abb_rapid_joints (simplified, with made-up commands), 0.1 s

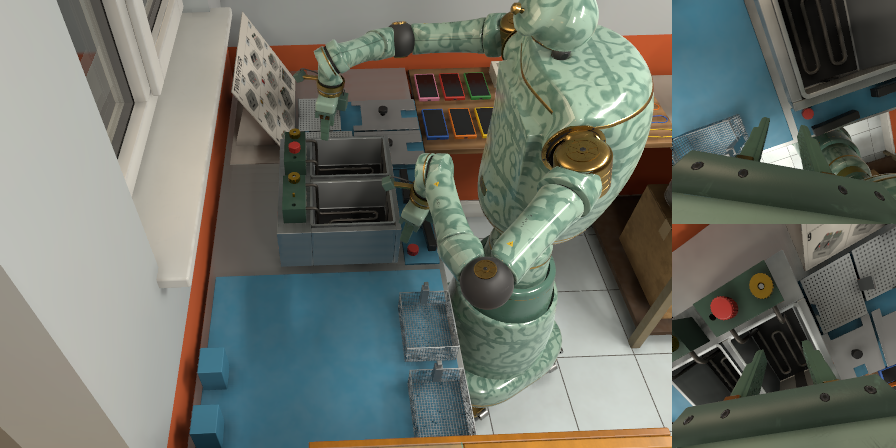R joints 78 26 -63 86 118 -135 117, 540 -153 226, 7 -2 -100, -25 -97 0, 50. L joints 80 49 -87 135 100 -103 86, 356 154 163, 16 -9 -98, -53 -85 -1, 40. Torso joints 369. Base. Camera 552 1066 1226, -2 -66 -75, -100 4 -1
T_ROB_R: MoveAbsJ [78.3,25.8,-62.7,85.8,118.3,-134.7,117.1], v10, fine, tool0;
T_ROB_R: g_MoveTo 50.3;
T_ROB_L: MoveAbsJ [79.8,48.9,-86.7,135.0,100.3,-103.1,86.1], v10, fine, tool0;
T_ROB_L: g_MoveTo 39.9;
Set_torso [369.3];
Set_base [0.0,0.0,0.0];

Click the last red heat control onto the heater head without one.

T_ROB_R: MoveAbsJ [73.2,33.1,-61.3,97.3,122.3,-136.1,114.1], v500, fine, tool0;
T_ROB_L: MoveAbsJ [80.1,40.8,-91.3,136.6,96.2,-106.0,108.1], v400, fine, tool0;
